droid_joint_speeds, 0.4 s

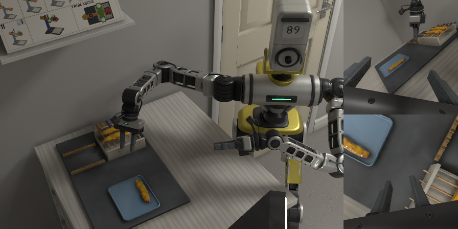R joints 95 119 -83 105 -91 80 4, 266 -601 98, 35 -11 -93, -30 -96 0, 34. L joints 54 4 -69 112 -138 35 -24, 315 -245 166, 10 -99 -11, -77 -1 -64, 110. Torso joints 308. Base. Camera 1477 -255 1258, -77 -10 -63, -10 99 -4

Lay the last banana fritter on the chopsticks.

[-0.02, -0.36, -0.02, -0.20, 0.21, -0.02, -0.55, 0.69, 0.00, 0.00, 0.00, 0.00, 0.00, 0.00, 0.00, 0.00, -0.002, 0.000, 0.000, 0.000]
